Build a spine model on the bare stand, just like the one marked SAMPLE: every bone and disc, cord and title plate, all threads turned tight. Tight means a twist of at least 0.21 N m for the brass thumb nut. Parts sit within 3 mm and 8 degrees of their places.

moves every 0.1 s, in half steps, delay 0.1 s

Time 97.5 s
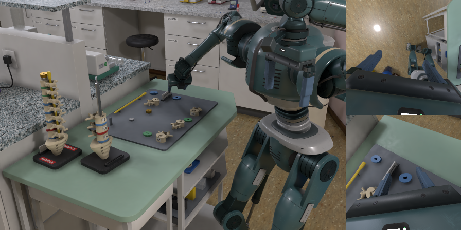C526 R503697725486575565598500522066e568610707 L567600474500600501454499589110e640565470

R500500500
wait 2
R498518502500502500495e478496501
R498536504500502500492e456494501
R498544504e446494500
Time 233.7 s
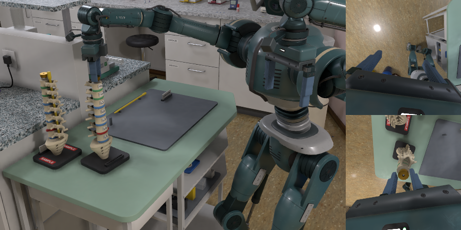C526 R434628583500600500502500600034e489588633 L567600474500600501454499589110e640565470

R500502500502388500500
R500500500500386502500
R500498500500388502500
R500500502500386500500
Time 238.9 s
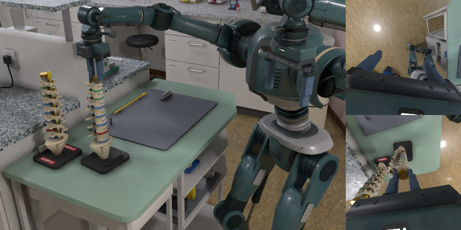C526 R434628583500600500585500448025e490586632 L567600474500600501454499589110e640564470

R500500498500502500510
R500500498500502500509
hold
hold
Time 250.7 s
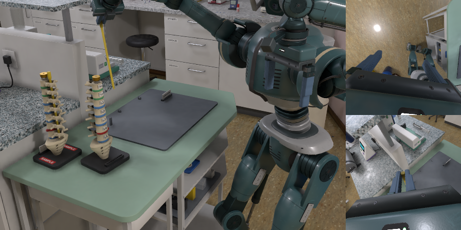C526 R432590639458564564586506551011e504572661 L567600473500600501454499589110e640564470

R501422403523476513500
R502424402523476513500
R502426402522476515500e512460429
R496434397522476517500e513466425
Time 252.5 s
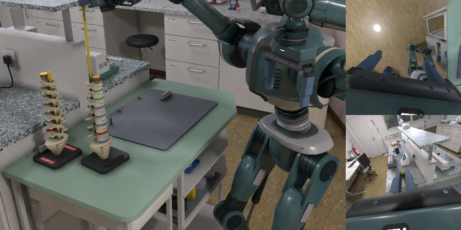C526 R428564587421526556558501582011e505559624 L567600473500600501454499589110e640565470

R500534500
R498540500
R498554500
R500566502498500498500
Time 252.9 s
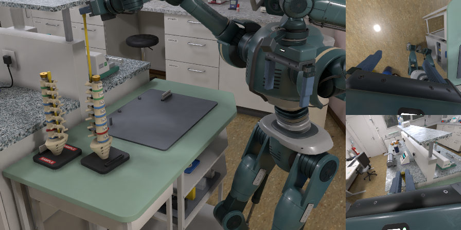C526 R428571587421526556558501581011e503561625 L567600473500600501454499589110e640565470

R500574502
R498576500
R498578500
R500578500498500498500
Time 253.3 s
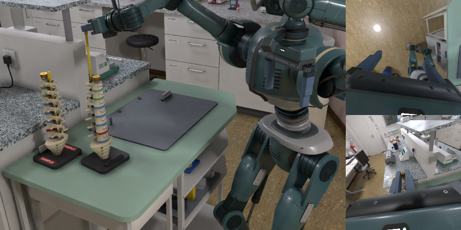C526 R428586588421527555558501582011e500566627 L567600474500600501454499589110e640565470

R500576502e486522498
R500576502
R498576500498500500500
R498576500
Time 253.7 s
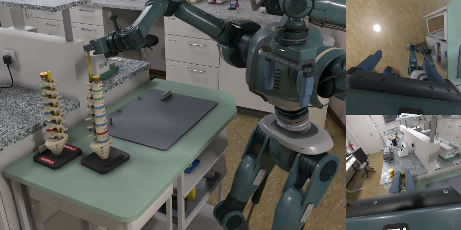C526 R428603588422528555558501582011e496571627 L567600474500600501454499589110e640565470

R498570500
R500560500500500498500
R500544500
R500530500
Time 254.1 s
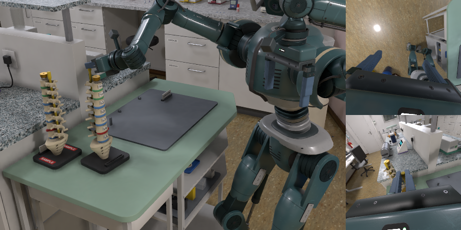C526 R428618588422529555558502581011e493578626 L567600474500600501454499589110e640565470

R500520500
R500514500
hold
R500502500
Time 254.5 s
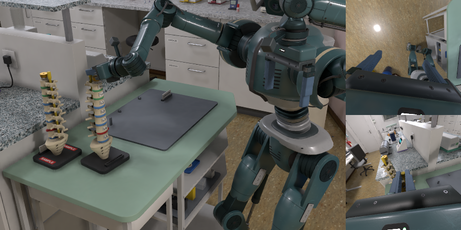C526 R428623588422529555558502582011e492580626 L567600474500600501454499589110e640565470

hold
hold
R500502500
R500504500
hold
R500504500
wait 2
R500504500500500500511
hold
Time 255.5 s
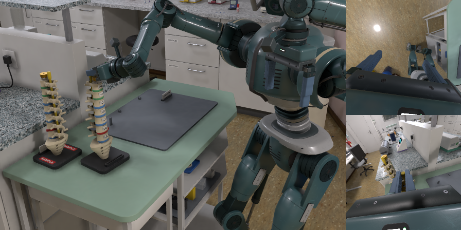C526 R428624588422529555558502582011e492581625 L567600473500600501454499589110e640565470

hold
hold
R507492495
R522482484
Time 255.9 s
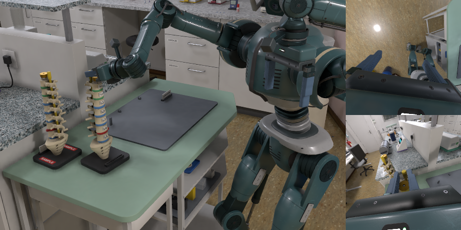C526 R428624588422529555558502582022e492581625 L567600473500600501454499589110e640565470

R537472480498500500500
R546468483498500498500
R547468510498500496540
R545472546497500494540e513470558
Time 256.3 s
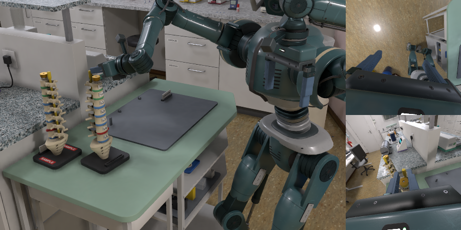C526 R435619585422530555558502582022e493578625 L567600473500600501454499589110e640565470

R543488582493498491540e515476592
R540512601493498489540
R539534609493498489540
R537554609493500489540
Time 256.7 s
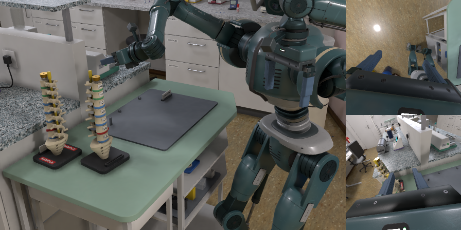C526 R444616599423536552557502582052e496573642 L567600474500600501454499589110e640564470

R539566609491500487539
R540568607491498487500
R538568605493498487500
R538570603493498487500e558596620
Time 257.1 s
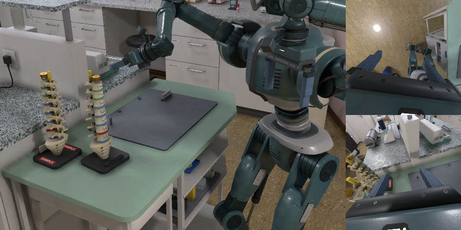C526 R452628622426546549555502583088e502582668 L567600473500600501454499589110e640565470

R538568601491498489500e578626620
R538568605493498489500e604628611
R539568609493500489500e626612593
R540566607493500489500e642590573
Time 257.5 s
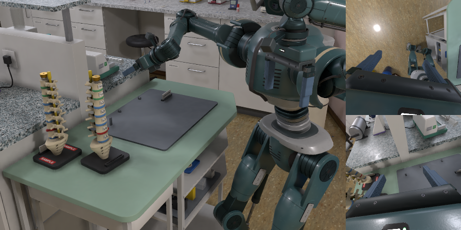C526 R460643645429555544554501584100e518606693 L567600474500600501454499589110e640565470

R540566607493498489500e651556552
R538566607495498487500e653542538
R538564607493498489500
R538566605493498489500
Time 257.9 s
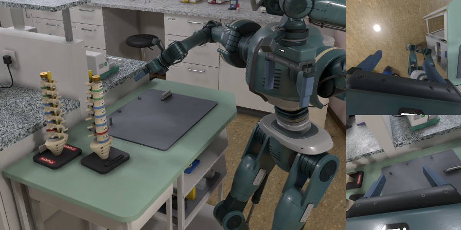C526 R468657668434563541553501585100e550621706 L567600473500600501454499589110e640565470

R540566605493498487500
R540566605493498487500e600502488
R538566605493498489500
R538568603493498489500
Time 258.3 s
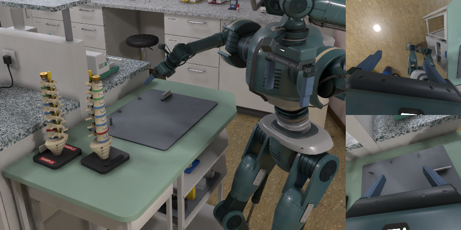C526 R476671691439570536551500586100e576623705 L567600473500600501454499589110e640564470

R538566603493498489500
R538564601493500489500
R533556593493500489500
R529548578495498491500
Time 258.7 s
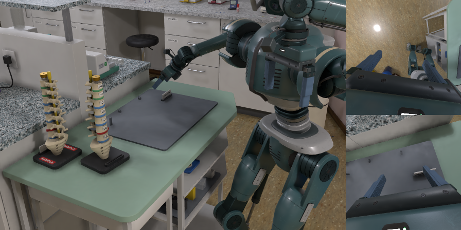C526 R484685713445577532550500586100e586619704 L567600473500600501454499589110e640564470

R521534557497498494500
R514522536498500496500
R506512517
R503504506
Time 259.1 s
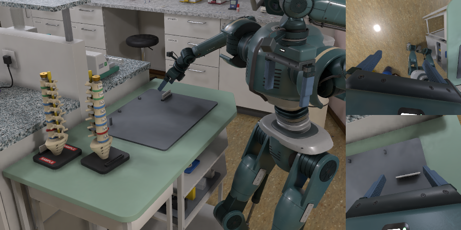C526 R489693726448581529549500587100e584615705 L567600474500600501454499589110e640564470

hold
hold
hold
hold
R500520502500500500495
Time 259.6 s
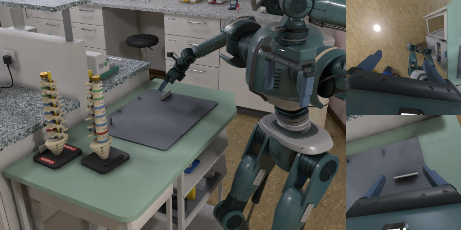C526 R490693727449581529550500587100e584615705 L567600473500600501454499589110e640564470

R500538504500500500491
R498544504
R500542504
R502530502
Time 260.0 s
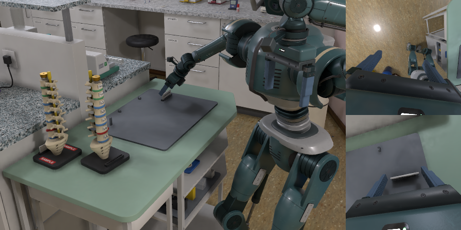C526 R489701728449581529550500587091e583618705 L567600474500600501454499589110e640564470

R500518500
R500508500
hold
hold
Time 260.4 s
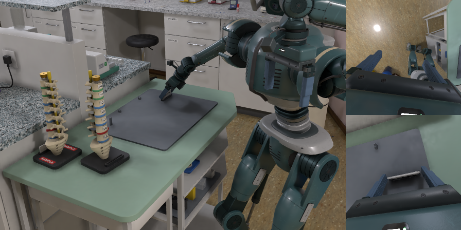C526 R489704728449581529550500587091e582621705 L567600474500600501454499589110e640564470

R500500500498500500485
hold
hold
hold
hold
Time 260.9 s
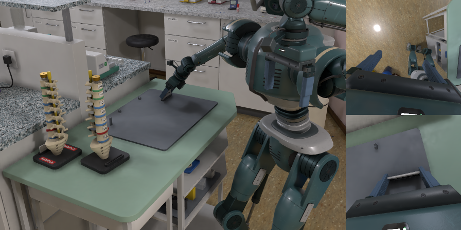C526 R489704728449581529550501587080e581621705 L567600473500600501454499589110e640564470

hold
R500482498500500500496
R499466494
R493458475
R486460448
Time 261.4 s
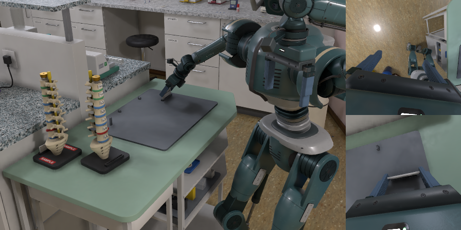C526 R489701728449581529550500587079e582619705 L567600474500600501454499589110e640564470

R477468419500502500500
R470476398500504500500e486536498
R465480385
R466482381500502498500
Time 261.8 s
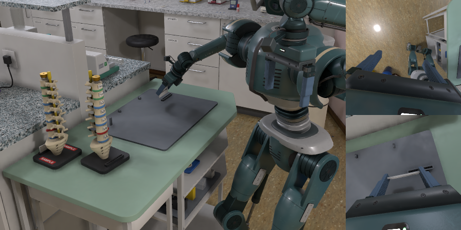C526 R485694712449581530551500586079e582622704 L567600473500600501454499589110e640564470

R466482379500502498500
R466482381500504500500
R467480385e386480507
R467478383500502500500e357444501
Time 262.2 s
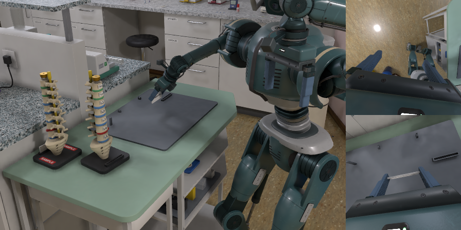C526 R478690686450581531553500585079e568626706 L567600473500600501454499589110e640564470

R467482383500504500500e339432485
R466486383e339448463
R466494379498502498500
R466498379498502498500
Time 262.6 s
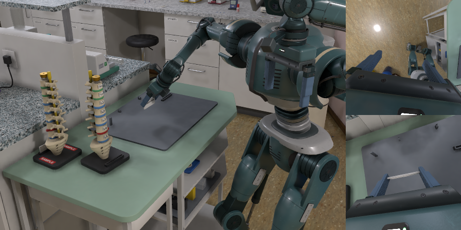C526 R471686661450580533555500584079e536614702 L567600473500600501454499589110e640565470

R466504381500504500500
R466510381
R466514381500502500500
R466516383500502500500
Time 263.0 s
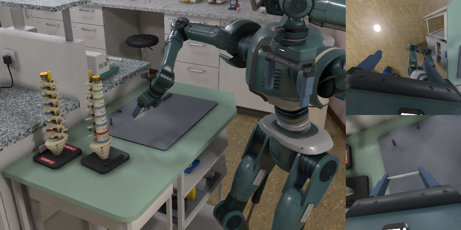C526 R464687635452581534557500582079e507611683 L567600474500600501454499589110e640565470

R466518381500502500500
R468520381498502500500e442510380
R466518379498502500500e454512378
R466516383e468518381
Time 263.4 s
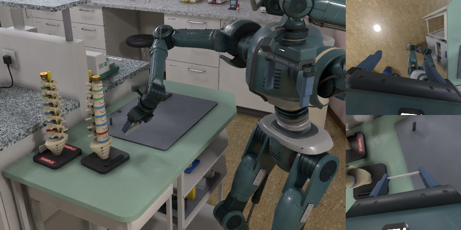C526 R457691610453581535559499581079e491613658 L567600474500600501454499589110e640565470

R467518385500502502500e479524385
R471518392498502502500e489522390
R475514408
R478510427500500500500
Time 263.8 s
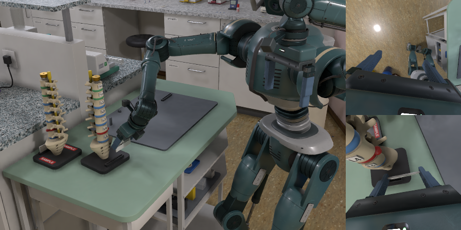C526 R450696585453581536560500580079e486617633 L567600473500600501454499589110e640565470

R486508452
R491504471
R495500487
R498500496
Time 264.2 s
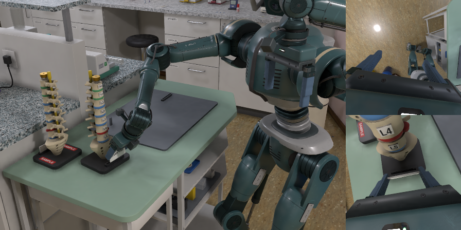C526 R447697573454581536561499580079e487620621 L567600473500600501454499589110e640565470

hold
hold
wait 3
R493500507493502505500
R486500514489502509500
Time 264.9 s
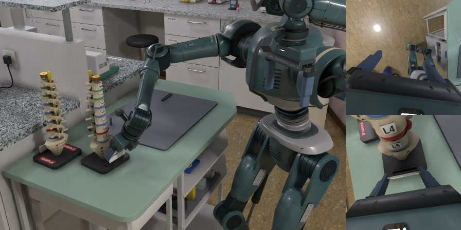C526 R447697573453581535561500580079e487620620 L567600473500600501454499589110e640565470

R484500516487502509500
R486500512489502507500
R493504507
R498508504
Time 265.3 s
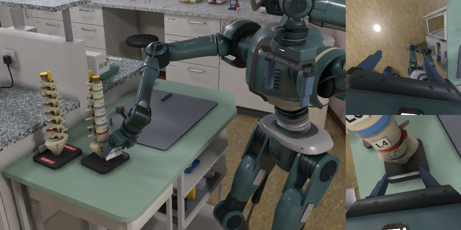C526 R444697576449581529562511578079e486620626 L567600474500600501454499589110e640565470

R500512502500500502500
R500514500
R502510502
R502504504502500498500
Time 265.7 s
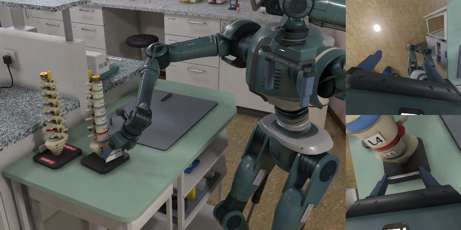C526 R444700576448580529561511578079e487621626 L567600474500600501454499589110e640565470

R502506502507500493500
R500508498511500489500
R498508496511500491500
R498508498509500495500
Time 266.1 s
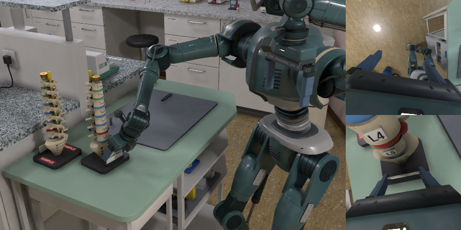C526 R444701576452581534562503579079e487622624 L567600473500600501454499589110e640565470

R500508498
R500508500
hold
hold
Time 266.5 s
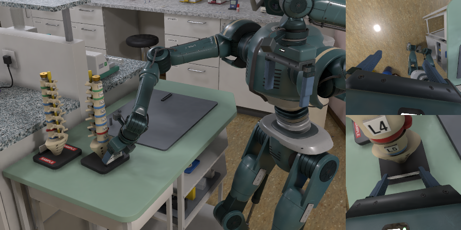C526 R444703576453581536562500579079e487623621 L567600474500600501454499589110e640565470

hold
R500502500
hold
R500502500
hold
hold
R500502500500500500514
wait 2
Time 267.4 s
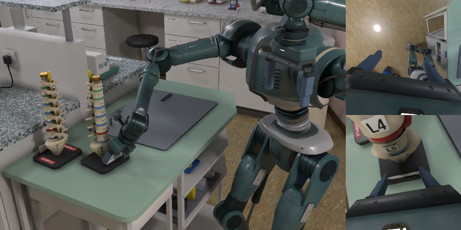C526 R444703576453581536562501579079e487624621 L567600474500600501454499589110e640565470

hold
hold
hold
hold
hold
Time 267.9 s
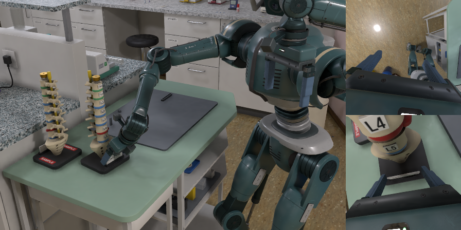C526 R444703576453581536562501579093e487624621 L567600473500600501454499589110e640565470

R504490496
R511472491
R519456490
R527446493
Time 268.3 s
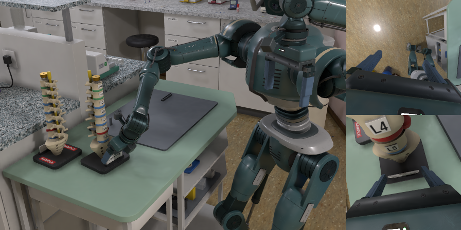C526 R445701575453581536562501579093e487622621 L567600473500600501454499589110e640565470

R537448508
R549454528
R557464547e496466552
R560468555e499470558
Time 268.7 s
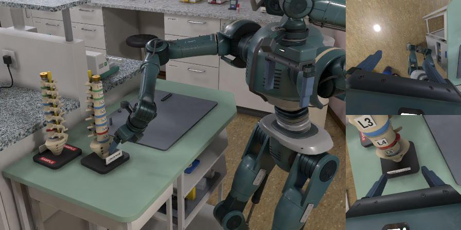C526 R453690577453581536562501579093e486616627 L567600473500600501454499589110e640565470

R552476553
R536484536500500498500
R520492520
R507496507
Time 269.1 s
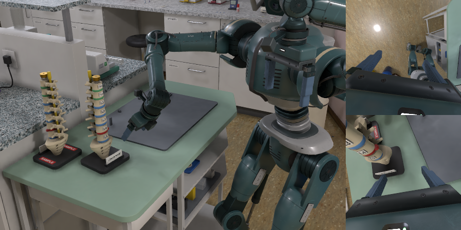C526 R463684587453581535561501579093e486612638 L567600474500600501454499589110e640565470

R502500502
hold
hold
hold
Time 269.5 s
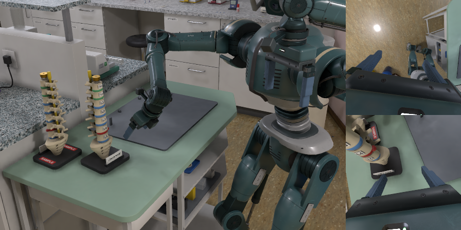C526 R464684588453581536562501579093e486612639 L567600473500600501454499589110e640565470

hold
hold
hold
hold
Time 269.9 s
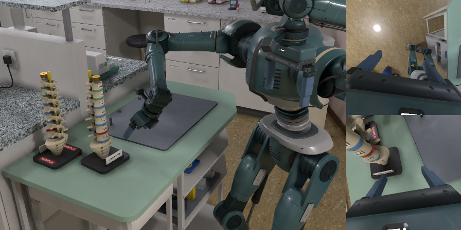C526 R464684588454581536562501579093e486612639 L567600473500600501454499589110e640565470

hold
hold
hold
hold
